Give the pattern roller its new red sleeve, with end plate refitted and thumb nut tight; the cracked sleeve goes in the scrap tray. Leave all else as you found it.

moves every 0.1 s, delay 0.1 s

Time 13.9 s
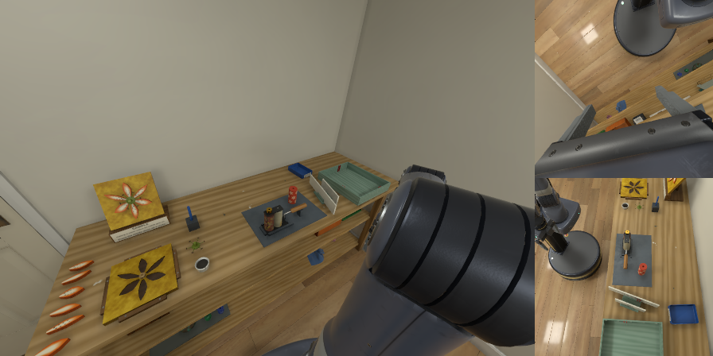C533 R589618333500600500403500478110e537533272

hold
B502498500
B506492500
B511485500
B516477500
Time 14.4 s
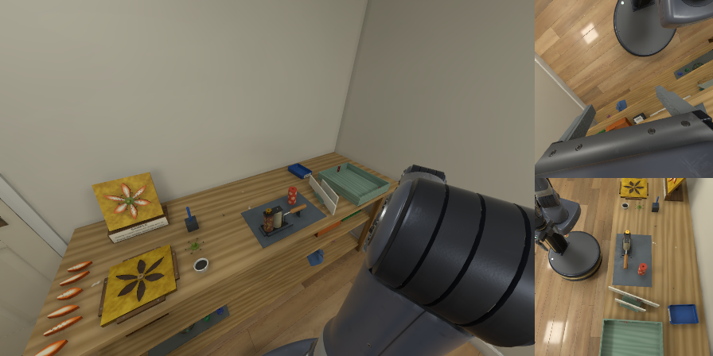C533 R591617335500600500403500478110e539533274

B522470500
B527463501
B531458501
B534453501
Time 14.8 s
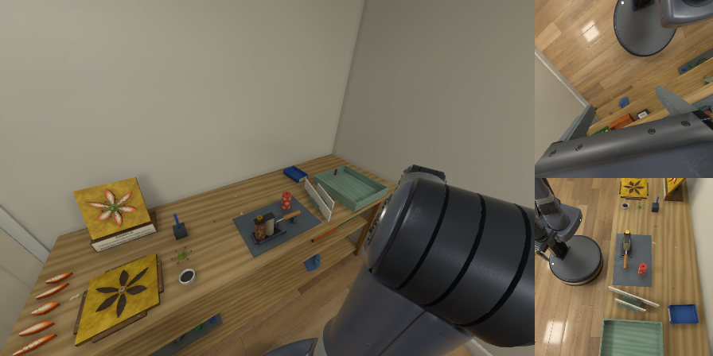C533 R593615336500600500403500477110e540530275

B537449500
B539447500
B541444501
B541444501
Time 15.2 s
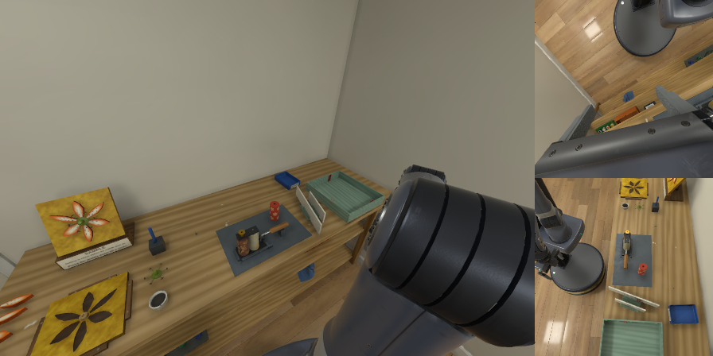C533 R593615341500600500403500477110e538529277

B540445500
B540446500
B538448501
B535452501
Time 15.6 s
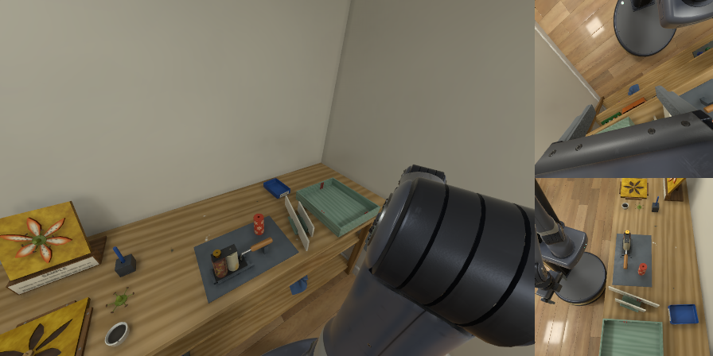C533 R599617341500600500403500476110e545532277

B532456501
B528462500
B524467500
B519473500
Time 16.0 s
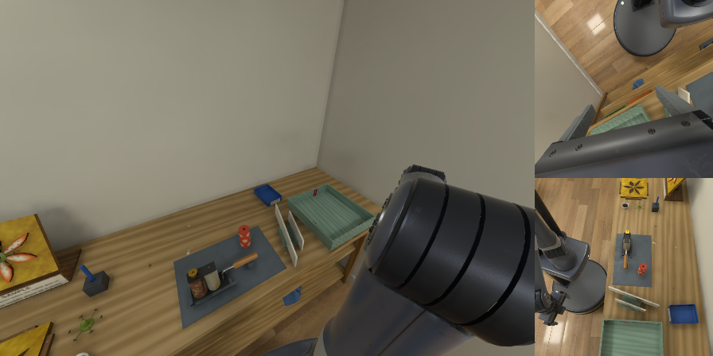C533 R591617341500600500403500475110e540532278

B514481500
B508489500
hold
hold
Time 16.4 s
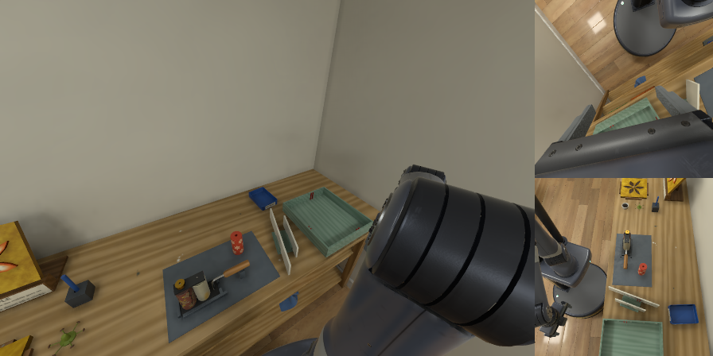C533 R589616335500600500403500477110e536531273

hold
hold
hold
R487501499500507500460
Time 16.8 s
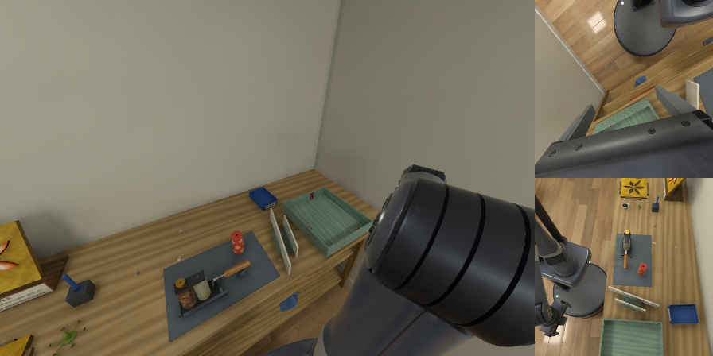C533 R589616335500600500403500477110e536531273

R472503497500514500460
R459504496500517500460
R452505496500517500460
R448505495501517500460
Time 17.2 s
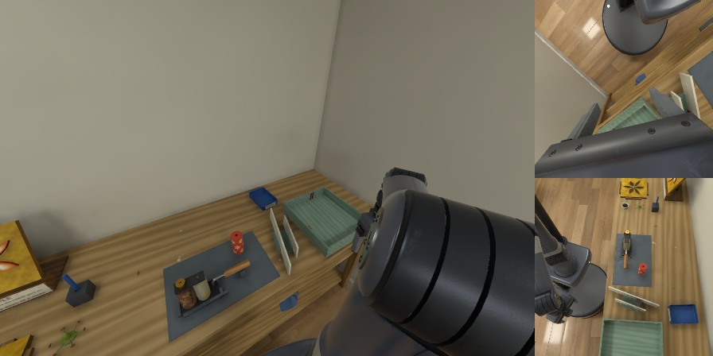C533 R573617333501600500400501500081e530530266

R447505495501517501500
R447505495500517501500
R448505496500517501500
R448505496500516501500
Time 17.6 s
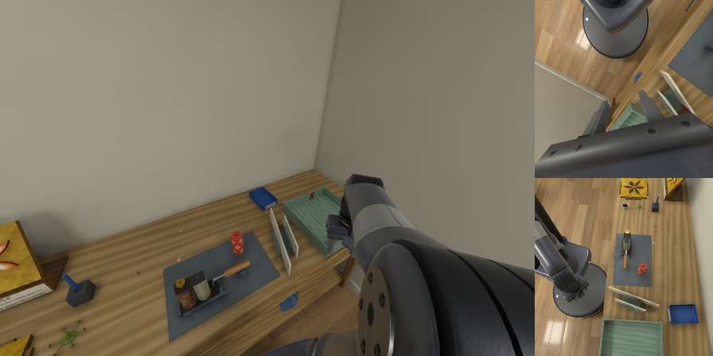C533 R547620331501600500404501528050e527531255

R447505495500517501500
R448505495500517501500
R447506495500517501500
R447506496500517501500
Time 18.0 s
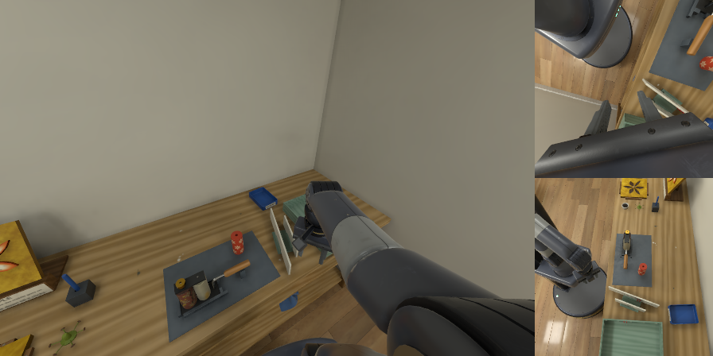C533 R527622329501600500413501548050e531531251

R447505496500517501500
R447505496500517501500
R447505496500517501500
R447505496500517501500
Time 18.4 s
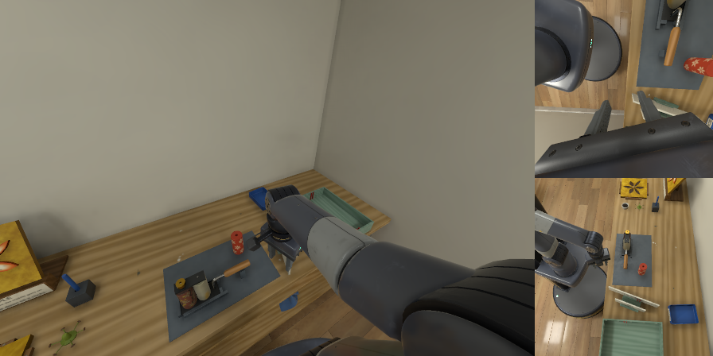C533 R504624327501600500428501569050e535531256

R447505497500516501500
R446505497500516501500
R447505496500517501500
R447505496500517502500
